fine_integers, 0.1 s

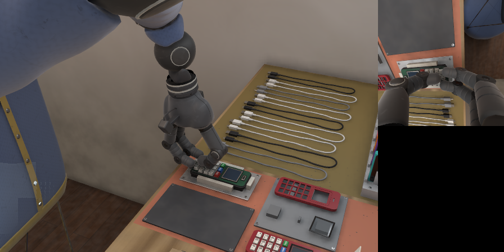R 457 243 27, 17 9 -98, -95 28 -14, 0, tips 0 -12 159, 15 11 161, -15 8 159. Camera 709 -463 573, -31 80 -52, 93 37 1
45723,24322,2744,-17854,23522,-506,0,0,-1212,15863,1517,1116,16076,-1517,846,15895

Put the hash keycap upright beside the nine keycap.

45680,24340,2404,-17970,23534,-462,9,0,-976,15680,1517,776,15891,-1517,833,15902
